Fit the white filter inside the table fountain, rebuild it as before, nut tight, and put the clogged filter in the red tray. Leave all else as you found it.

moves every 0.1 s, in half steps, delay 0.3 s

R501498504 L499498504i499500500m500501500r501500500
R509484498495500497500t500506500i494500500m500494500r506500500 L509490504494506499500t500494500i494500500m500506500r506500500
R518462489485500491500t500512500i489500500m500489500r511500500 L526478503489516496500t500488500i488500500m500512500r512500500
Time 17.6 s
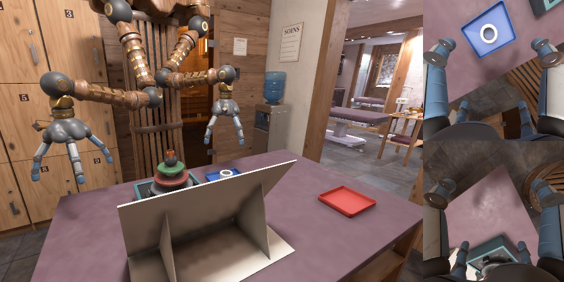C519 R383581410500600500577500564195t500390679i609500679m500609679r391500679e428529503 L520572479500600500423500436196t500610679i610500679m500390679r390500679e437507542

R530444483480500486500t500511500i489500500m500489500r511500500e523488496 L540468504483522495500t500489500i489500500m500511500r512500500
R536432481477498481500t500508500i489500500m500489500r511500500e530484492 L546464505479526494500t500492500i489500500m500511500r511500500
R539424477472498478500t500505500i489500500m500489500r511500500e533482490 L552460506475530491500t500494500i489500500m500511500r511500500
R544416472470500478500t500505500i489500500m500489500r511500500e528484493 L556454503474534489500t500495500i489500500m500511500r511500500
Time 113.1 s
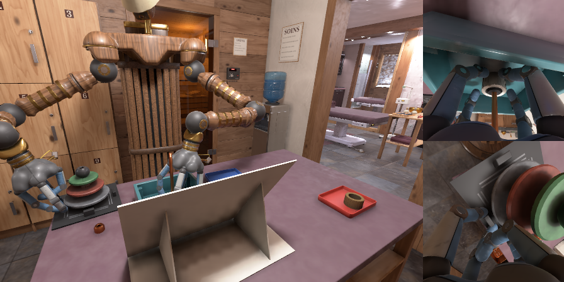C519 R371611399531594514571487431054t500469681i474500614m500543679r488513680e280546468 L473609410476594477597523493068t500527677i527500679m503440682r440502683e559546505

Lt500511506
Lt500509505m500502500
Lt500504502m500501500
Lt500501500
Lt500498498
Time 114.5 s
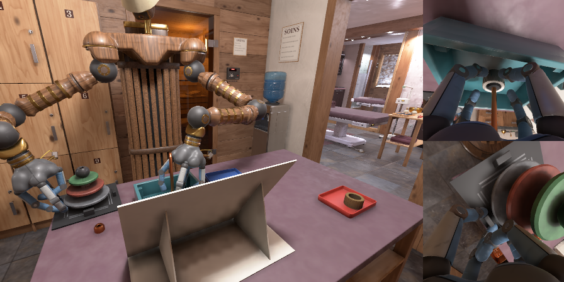C519 R371611399531594514571487431054t500469681i474500614m500543679r488512680e280546468 L476603412476594478597523493071t500530676i529500679m502439681r439502682e562543506

L542418566500508498500t500497499i501500500m499499499
L495412549498514498500
L448408528497520496500t500499500e498446460
L420414516497524494500e482442432
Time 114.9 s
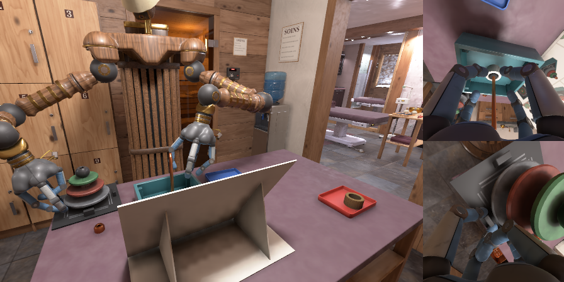C519 R371611399531594514571487431054t500469681i474500614m500543679r488512680e280546468 L486584422476594478597523492073t500531679i529500679m501439680r439501680e571534515

L405422514495526497500e468444422
L393442516495530497500
L387464517493532495500
L383490518491532495500
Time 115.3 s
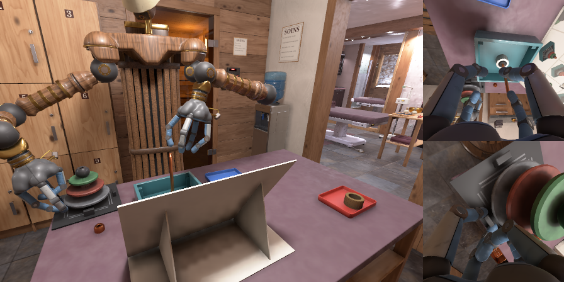C519 R371611399531594514571487431054t500469681i474500614m500543679r488512680e280546468 L478565429476594478596519478072t500530679i530500679m500438679r438501680e572523510

L385512517491532497500e434498427
L393540516493530497500e438512439
L403564515493526497500r500500499e442528450
L417582515494522499500e446542464
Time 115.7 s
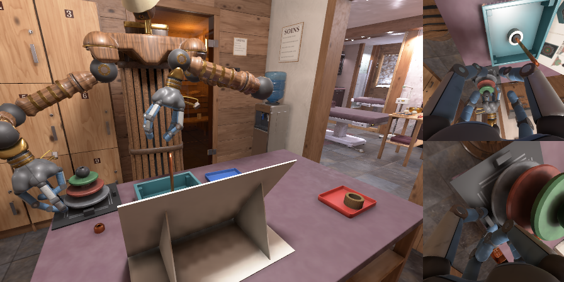C519 R371611399531594514571487431054t500469681i474500614m500543679r488513680e280546468 L453557432475595479589513456072t500530679i530500679m500438679r438500680e561516492

L427592513494520499500
L434600508494518499500
L440600503494514499500
L451592497496508501500
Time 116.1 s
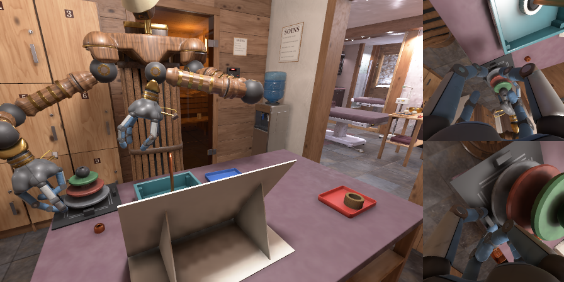C519 R371611399531594514571487431054t500469681i474500614m500543679r488513680e280546468 L431570435474594480578508438072t500530679i530500679m500438679r438500679e547520479

L463580494496504501500
L478558491e477528497
L489536494498500502500
L498516498
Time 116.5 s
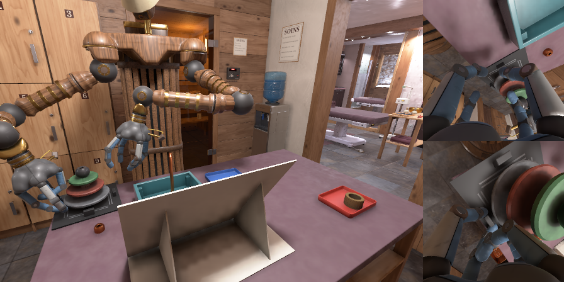C519 R371611399531594514571487431054t500469681i474500614m500543679r488513680e280546468 L417592435473594480571505429072t500530679i530500679m500438679r438500679e536532475

L500504502
hold
hold
hold
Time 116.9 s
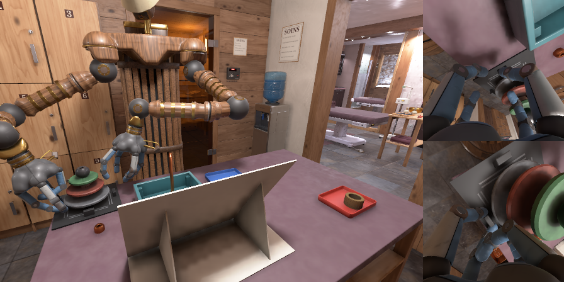C519 R371611399531594514571487431054t500469681i474500614m500543679r488513680e280546468 L413601434473594480570505429072t500530679i530500679m500438679r438500679e533536475

hold
hold
L503498504
hold
L502498502
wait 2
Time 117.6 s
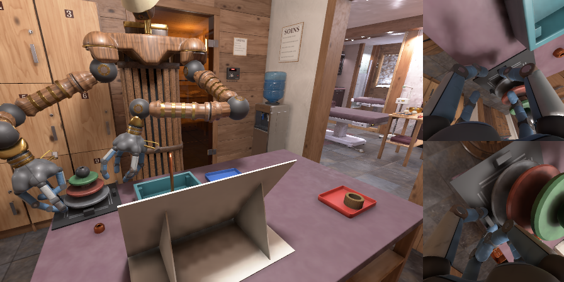C519 R371611399531594514571487431054t500469681i474500614m500543679r488513680e280546468 L413601434472594480570505429072t500530679i530500679m500438679r438500679e533537475

Lt500519500i490500500m500515500r510500503
Lr509500503
Lt500520500i490500500m500515500r520500497
Li490500499m500509499r522500494
Li490500499r521500493
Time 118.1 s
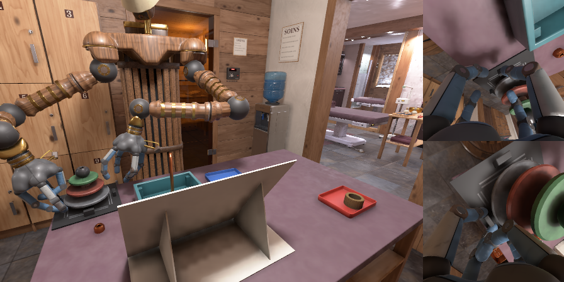C519 R371611399531594514571487431054t500469681i474500614m500543679r488513680e280546468 L413601434472594480570505429076t500540679i526500679m500445680r442500681e533537475

Li490500499r520500492
Li495500500m500501500r519500491
Lr519500489
Lr518500488
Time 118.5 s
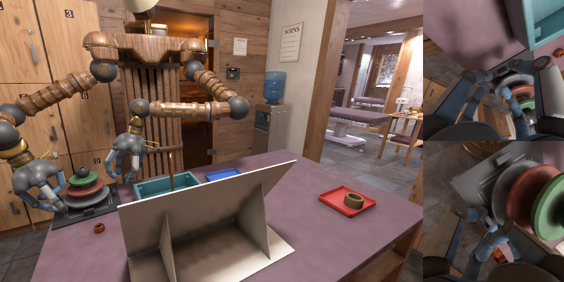C519 R371611399531594514571487431054t500469681i474500614m500543679r488513680e280546468 L413601434472594480570505429078t500555679i514500679m500457679r467500675e533537475

Lr517500487
Lr516500486
Lr514500486
L498500502r513500485
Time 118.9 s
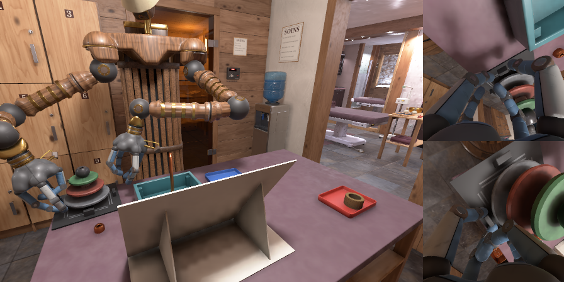C519 R371611399531594514571487431054t500469681i474500614m500543679r488513680e280546468 L413601434472594480570505429078t500554679i510500679m500457679r490500661e533537475

L490502500r512500484
L481506495500498500500r511500484
L472512492r509500483
L470518488500498500500r508500484
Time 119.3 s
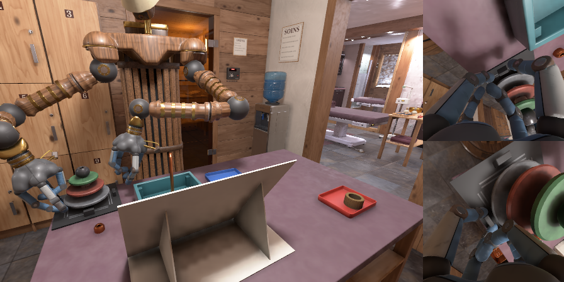C519 R371611399531594514571487431054t500469681i474500614m500543679r488513680e280546468 L413601433472594480570505429078t500555679i510500679m500457679r508500643e533537475

L474520488r508500486
L476522487r507500489
L480522491
L487522492
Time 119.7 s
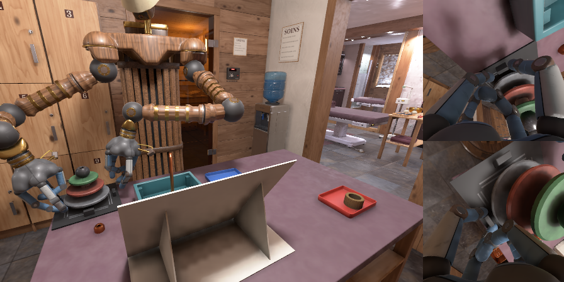C519 R371611399531594514571487431054t500469681i474500614m500543679r488513680e280546468 L407604431473594480571505430078t500554679i510500679m500457679r519500624e527538473

L493522493
L495518497
hold
L500502502
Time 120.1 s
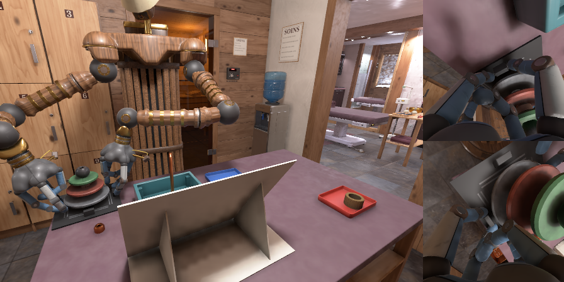C519 R371611399531594514571487431054t500469681i474500614m500543679r488513680e280546468 L402610428473594480571506430078t500555679i510500679m500457679r526500614e522541471

hold
hold
Lt500487500
Lt500489505
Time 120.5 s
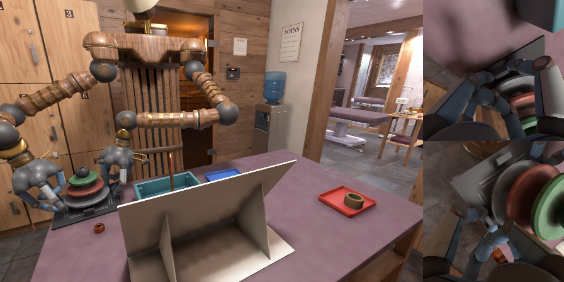C519 R371611399531594514571487431054t500469681i474500614m500543679r488513680e280546468 L402612427473594480571505430078t500555679i510500679m500457679r526500614e521542471

Lt500483502
Lt500472493
Lt500466488i499501500
Li498506499
